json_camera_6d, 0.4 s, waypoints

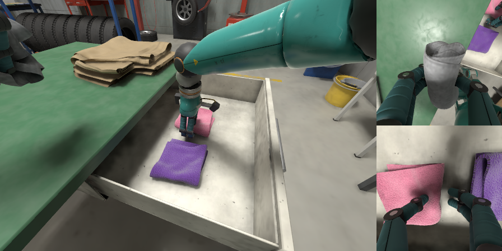R 10 8 504, 3 66 75, -31 72 -63, 37, tips 0 -30 145, 12 25 147, -12 24 146. L -259 -84 183, -3 73 68, 100 6 -2, 14, tips 0 20 146, 12 -11 147, -12 -11 147. Base. Head 0 43. Camera 1038, 0 -73 -68
{"right": {"position": [0.010, 0.008, 0.504], "rotation": [0.951, 0.211, -0.226, -0.307, 0.717, -0.626], "gripper": 0.037, "thumb": [0.000, -0.030, 0.145], "index": [0.012, 0.025, 0.147], "middle": [-0.012, 0.024, 0.146]}, "left": {"position": [-0.259, -0.084, 0.183], "rotation": [0.060, -0.677, 0.734, 0.998, 0.062, -0.025], "gripper": 0.014, "thumb": [0.000, 0.020, 0.146], "index": [0.012, -0.011, 0.147], "middle": [-0.012, -0.011, 0.147]}, "base": [0.000, 0.000, 0.000], "head": [0.000, 0.749]}

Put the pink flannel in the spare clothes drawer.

{"right": {"position": [0.008, 0.014, 0.497], "rotation": [0.951, 0.212, -0.224, -0.308, 0.669, -0.677], "gripper": 0.034, "thumb": [0.000, -0.027, 0.146], "index": [0.012, 0.024, 0.147], "middle": [-0.012, 0.024, 0.146]}, "left": {"position": [-0.259, -0.084, 0.183], "rotation": [0.061, -0.677, 0.734, 0.998, 0.062, -0.025], "gripper": 0.000, "thumb": [0.000, 0.018, 0.145], "index": [0.012, -0.009, 0.146], "middle": [-0.012, -0.009, 0.146]}, "base": [0.000, 0.000, 0.000], "head": [0.000, 0.749]}
